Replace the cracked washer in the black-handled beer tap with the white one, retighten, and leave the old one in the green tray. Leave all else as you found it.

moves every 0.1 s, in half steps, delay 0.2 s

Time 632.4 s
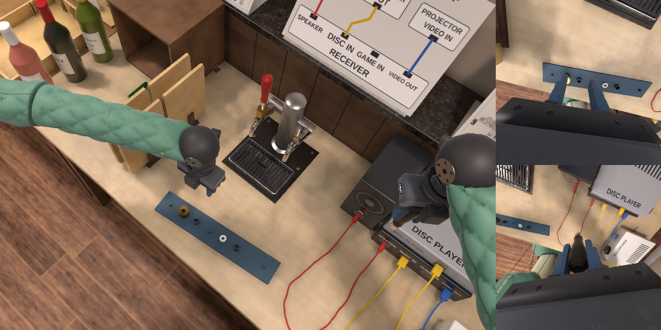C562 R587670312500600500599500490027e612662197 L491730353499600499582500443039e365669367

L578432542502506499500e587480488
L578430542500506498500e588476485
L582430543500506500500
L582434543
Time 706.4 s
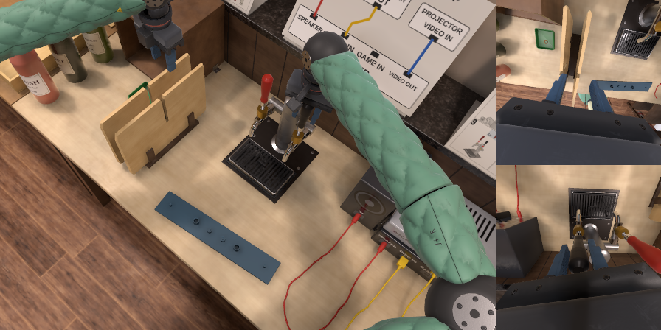C562 R547695383500600500405500531037e585633261 L462683410500600500573500432044e347654362

R496496499500384500500
R498496500500384500500
R496496499500382500500e504536524
R497496497500382500500
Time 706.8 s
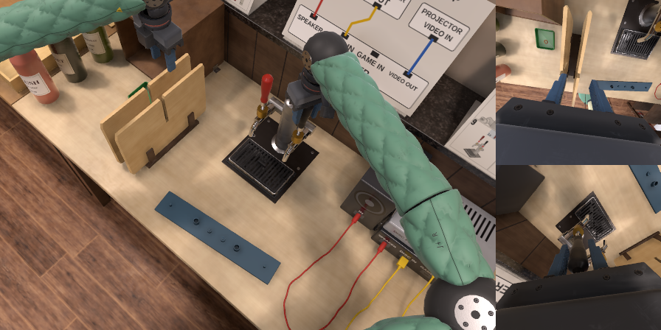C562 R547695383500600500413500450037e588639262 L462683410500600500573500432044e347654362

R499498498500382500500
R499496498500380500500e503532523
R497496497500382498500
R497496497502384500500
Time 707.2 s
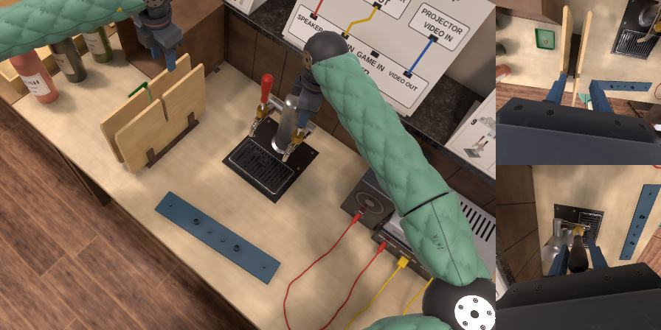C562 R548695383500600499490499400037e591646263 L462683410500600500573500432044e347654362

R496494499502384500500e501530521
R499496498500380500500
R496498499500390500500
R496496499500428500500e495518521
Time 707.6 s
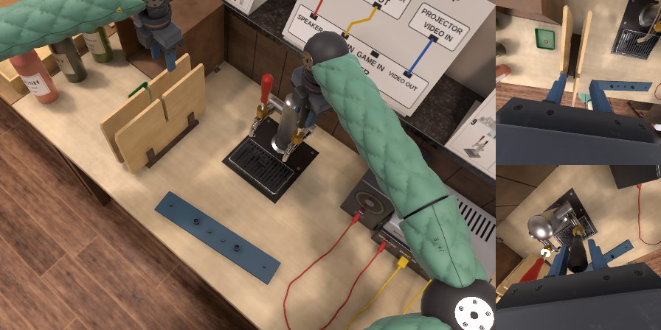C562 R548695383500600500566500425037e592650264 L462683410500600500573500432044e347654362

R496498499500468500500
hold
R497494497
hold
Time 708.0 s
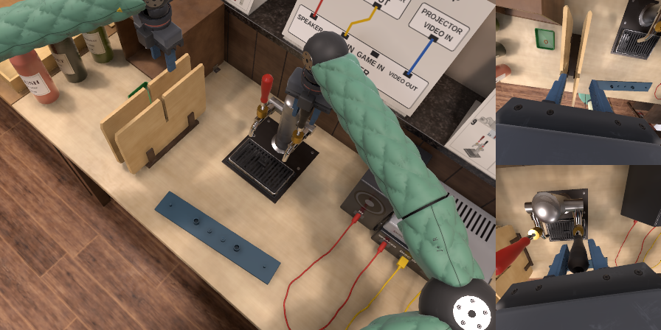C562 R547695383500600500587500451037e593652264 L462683410500600500573500432044e347654361

hold
R499496498500502498464
hold
R496496499500500500500
R496498499
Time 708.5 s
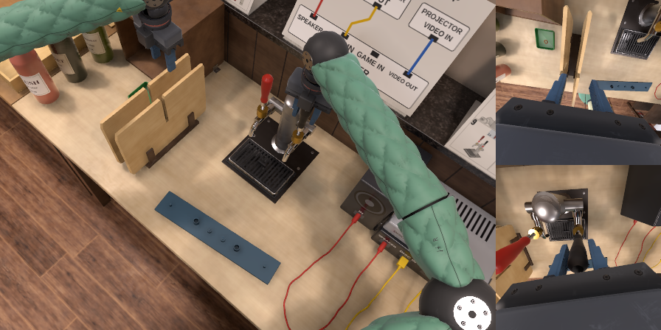C562 R548695383500600500587500450037e593651264 L462683410500600500573500432044e347654361

hold
hold
R499498498500524500500
R497498497500570500500e490498514
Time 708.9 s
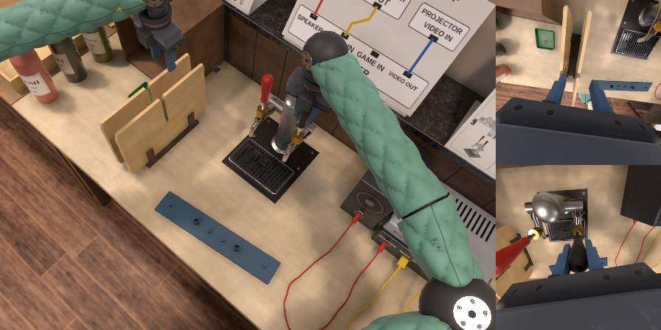C562 R547695383500600500587500450027e593652264 L462683410500600500573500432044e347654361

R497498497500604500500
R499498498500618500500e488490514
R499498498500618500500
R499498498500620500500
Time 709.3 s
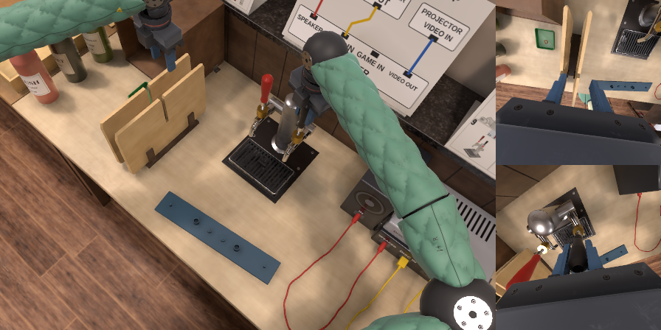C562 R547695383500600500543500410026e592649264 L462683410500600500573500432044e347654361

R499498498500618500500e484484515
R499498498500618500500
R499498498500620500500e486488513
R499498498500618500500
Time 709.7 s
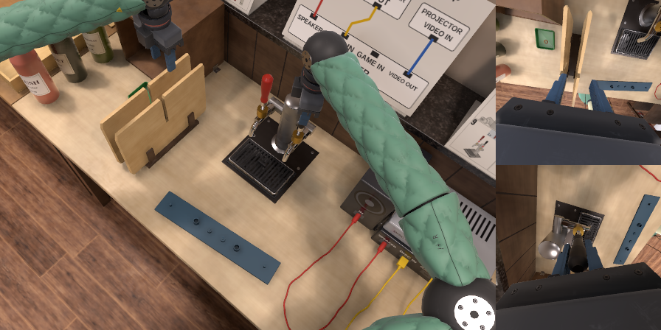C562 R547695383500600500461500408026e590644263 L462683410500600500573500432044e347654362

R499498496500618500500
R497498495500618500500e482482514
R497498495498620500500
R497498495500620500500
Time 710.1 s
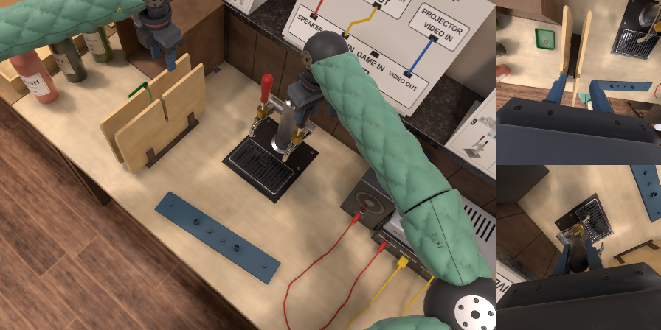C562 R547695383500600500409500458026e589640262 L462683410500600500573500432044e347654362

R497498495500618500500e480480516
R497498495500620500500
R497498495498618500500
R497498495500620500500e475476519
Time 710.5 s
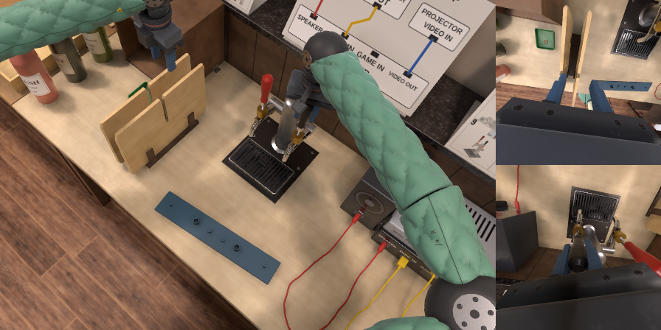C562 R548695383500600500412500548026e585633261 L462683410500600500573500432044e347654361

R497498495500616500500
R497498495500618500500
R495498497498620500500
R495498497498618500500e466472521
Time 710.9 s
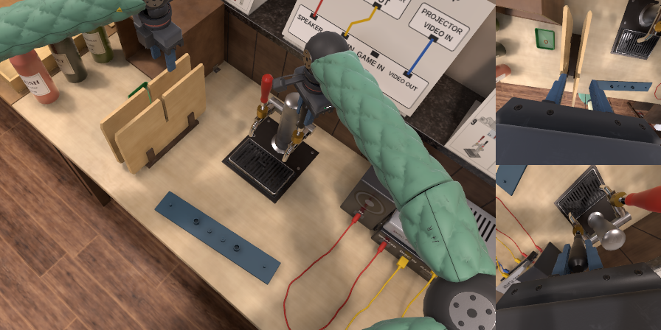C562 R548695383500600500468500595027e582628260 L462683410500600500573500432044e347654361

R495498497498618500500
R497498497500618500500
R497498497498592500500
R497498497498548500500
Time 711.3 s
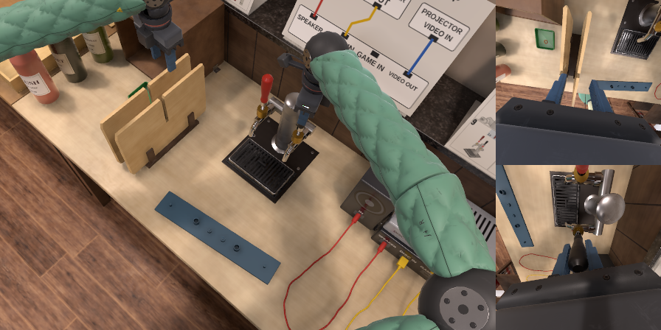C562 R548695383499600501558500582027e575617259 L462683410500600500573500432044e347654362

hold
hold
hold
R497498497498500500510
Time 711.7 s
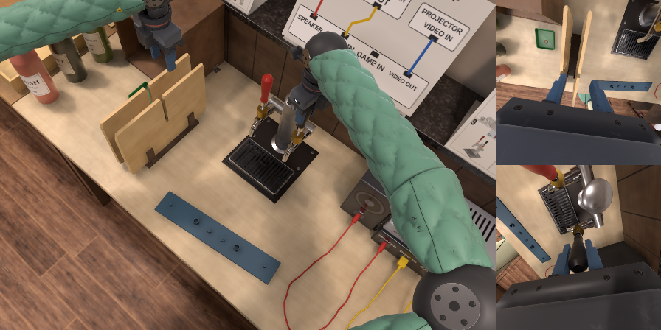C562 R548695383499600501574500568026e573615259 L462683410500600500573500432044e347654362

hold
hold
hold
R497496497500474498500e523544524
R497496497500430498500e542568523
